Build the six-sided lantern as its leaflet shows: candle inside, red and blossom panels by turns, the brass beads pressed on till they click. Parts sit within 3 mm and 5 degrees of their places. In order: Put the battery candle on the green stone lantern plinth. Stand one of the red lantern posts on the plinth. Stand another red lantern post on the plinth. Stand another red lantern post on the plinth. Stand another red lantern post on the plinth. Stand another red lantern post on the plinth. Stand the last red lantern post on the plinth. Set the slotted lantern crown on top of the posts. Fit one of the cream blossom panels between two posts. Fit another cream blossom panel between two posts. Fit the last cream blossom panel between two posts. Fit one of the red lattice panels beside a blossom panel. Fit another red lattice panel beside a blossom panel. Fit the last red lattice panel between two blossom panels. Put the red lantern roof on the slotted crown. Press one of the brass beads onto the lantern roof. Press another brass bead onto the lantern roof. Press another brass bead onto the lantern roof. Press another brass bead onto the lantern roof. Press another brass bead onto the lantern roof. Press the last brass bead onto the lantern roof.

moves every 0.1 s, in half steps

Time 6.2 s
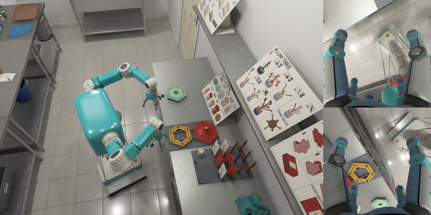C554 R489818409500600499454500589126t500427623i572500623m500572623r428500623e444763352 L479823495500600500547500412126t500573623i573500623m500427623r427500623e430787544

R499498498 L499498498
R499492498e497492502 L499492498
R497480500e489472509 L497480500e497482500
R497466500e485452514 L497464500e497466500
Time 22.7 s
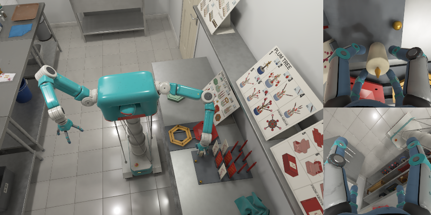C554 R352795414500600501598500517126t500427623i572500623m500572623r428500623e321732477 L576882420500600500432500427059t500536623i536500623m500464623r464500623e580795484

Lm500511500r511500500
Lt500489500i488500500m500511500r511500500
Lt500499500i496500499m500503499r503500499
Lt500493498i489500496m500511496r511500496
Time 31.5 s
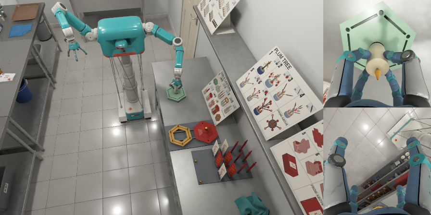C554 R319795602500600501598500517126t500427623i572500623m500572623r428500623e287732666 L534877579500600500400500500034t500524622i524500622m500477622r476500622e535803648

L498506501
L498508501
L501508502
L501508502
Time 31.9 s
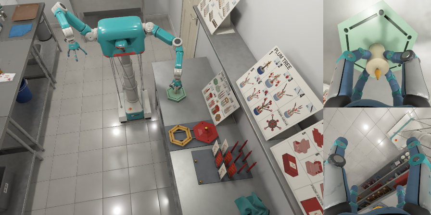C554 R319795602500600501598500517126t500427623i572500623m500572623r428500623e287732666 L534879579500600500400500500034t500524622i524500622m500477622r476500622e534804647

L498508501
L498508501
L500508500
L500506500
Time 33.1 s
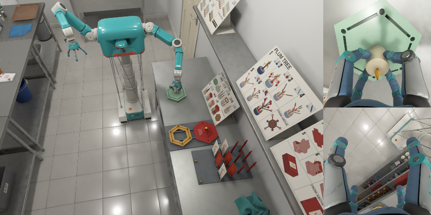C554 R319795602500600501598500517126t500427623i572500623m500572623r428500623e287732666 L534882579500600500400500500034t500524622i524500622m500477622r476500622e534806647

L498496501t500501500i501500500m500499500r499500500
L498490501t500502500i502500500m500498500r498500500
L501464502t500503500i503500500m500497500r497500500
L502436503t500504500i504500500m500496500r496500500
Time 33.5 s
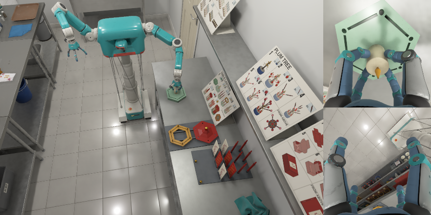C554 R319795602500600501598500517126t500427623i572500623m500572623r428500623e287732666 L534879579500600500400500499039t500527622i526500623m500474622r474500622e534804647

L513430513500488500500t500505500i506500500m500494500r495500500
L525442526500476500500m500495501r495500501
L533456533500470500500m500496501
L535468536500466500500t500502501
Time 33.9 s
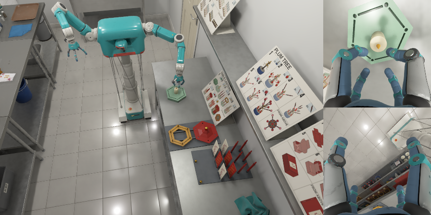C554 R319795602500600501598500517126t500427623i572500623m500572623r428500623e287732666 L539867583500600500401500484049t500531622i531500623m500469623r469500623e539797653

L538472536500464500500
L538474536500464500500m500499500r499500500
L536474538500462500500
L535472536500464500500
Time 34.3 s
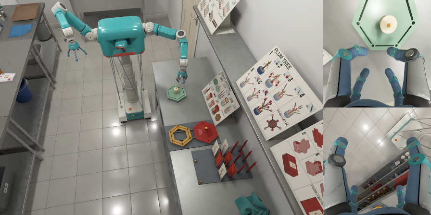C554 R319795602500600501598500517126t500427623i572500623m500572623r428500623e287732666 L546862590500600500408500460051t500533623i532500623m500468623r468500623e543792662

L538472536500464500500
L536474538501464502500
L536474538501464502500
L537472535500464500500
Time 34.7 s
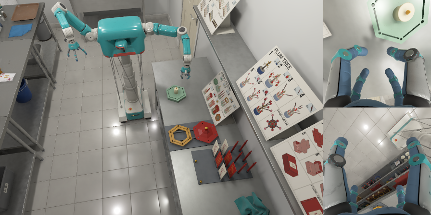C554 R319795602500600501598500517126t500427623i572500623m500572623r428500623e287732666 L555856599500600500425500434052t500533623i532500623m500468623r468500623e546788669

L537472535500464500500
L535474536500464500500
L536474538500462500500
L536472538500464500500
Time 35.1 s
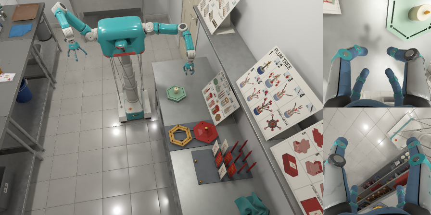C554 R319795602500600501598500517126t500427623i572500623m500572623r428500623e287732666 L563850607500600500447500415052t500533623i532500623m500468623r468500623e547785676

L538472536500464500500
L537474535500464500500
L538474536500464500500
L536472538500464500500
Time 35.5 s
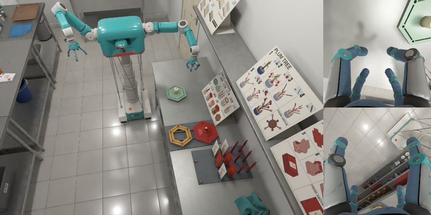C554 R319795602500600501598500517126t500427623i572500623m500572623r428500623e287732666 L572845615500600500472500404052t500533623i532500623m500468623r468500623e548781682

L535472536500464500500
L538472536500464500500
L538472536500464500500
L537474535500464500500
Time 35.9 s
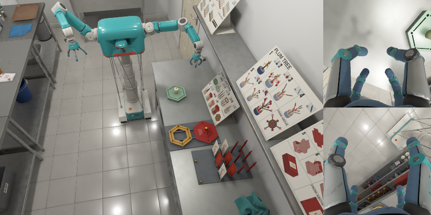C554 R319795602500600501598500517126t500427623i572500623m500572623r428500623e287732666 L580839623500600500500500400052t500533623i532500623m500468623r468500623e548778687

L535474536500464500500
L536472538500464500500
L538472536500464500500
L535474536500464500500
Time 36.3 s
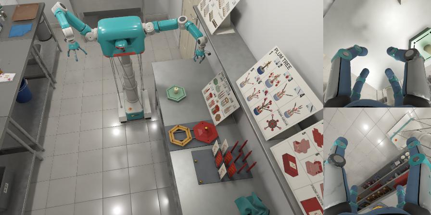C554 R319795602500600501598500517126t500427623i572500623m500572623r428500623e287732666 L588833631500600499527499404052t500533623i532500623m500468623r468500623e548776691

L535474536500464500500
L537474535500464500500
L536474533500464500500
L532476531500468500500
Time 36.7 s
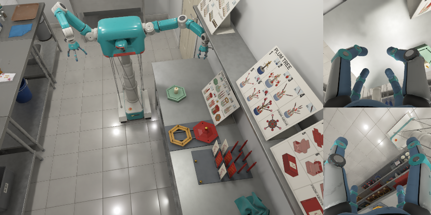C554 R319795602500600501598500517126t500427623i572500623m500572623r428500623e287732666 L595829637500600499550499413052t500533623i532500623m500468623r468500623e547775693

L525480526503476500500
L517484519502482499500
L510492510500490500500
L504496505
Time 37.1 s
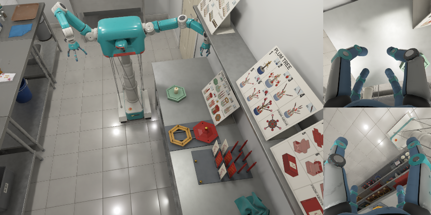C554 R319795602500600501598500517126t500427623i572500623m500572623r428500623e287732666 L600825642501600500564499424052t500533623i532500623m500468623r468500623e547775692

hold
hold
B502500500
B508500500
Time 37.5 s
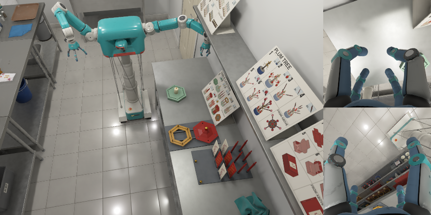C554 R319795602500600501598500517126t500427623i572500623m500572623r428500623e287732665 L600825643500600500565500424052t500533623i532500623m500468623r468500623e547775692

B517500500
B526500501
B535500501
B543500502
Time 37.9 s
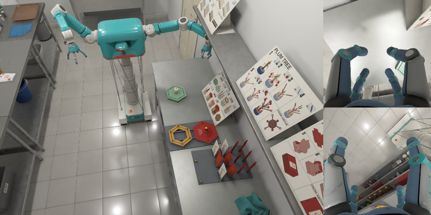C554 R321795591500600500598500517126t500427623i572500623m500572623r428500623e289732654 L602825632500600500565500424052t500533623i532500623m500468623r468500623e549775681

B550500503
B556500503
B561501504
B564501505
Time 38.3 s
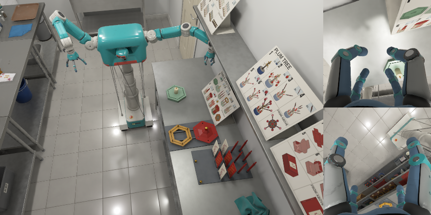C554 R326795566500600501598500518126t500427623i572500623m500572623r428500623e294732630 L606825608500600500565500424052t500533623i532500623m500468623r468500623e554775658

B567501502
B567501501
B569501500
B567501500
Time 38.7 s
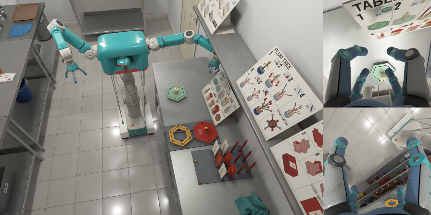C554 R332795540500600501598500519126t500427623i572500623m500572623r428500623e299732599 L612825585500600500566500425052t500533623i532500623m500468623r468500623e559775630

B563501500
B559501499
B554501498
B547501498
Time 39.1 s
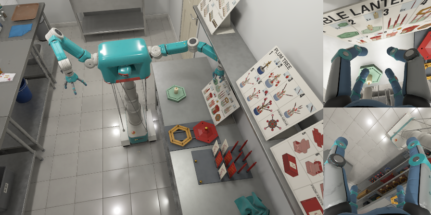C554 R338795510500600501598500520126t500427623i572500623m500572623r428500623e305732573 L618825556500600500566500425052t500533623i532500623m500468623r468500623e564775605

B540501499
B531500499
B522501498
B514501497
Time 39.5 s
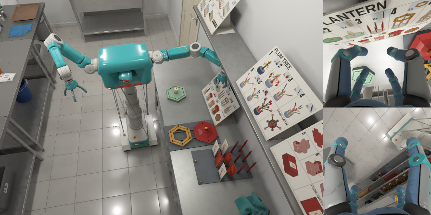C554 R341795496500600501598500520126t500427623i572500623m500572623r428500623e307732558 L620825543500600500566500425052t500533623i532500623m500468623r468500623e567775591

B506501497
B507501497
B514500498
B523500498
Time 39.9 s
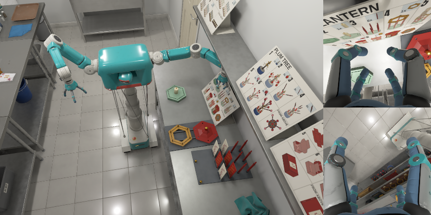C554 R342795492500600500598500520126t500427623i572500623m500572623r428500623e308732554 L621825539500600500566499425052t500533623i532500623m500468623r468500623e568775586

B532500497
B540500495
B548500494
B553500493
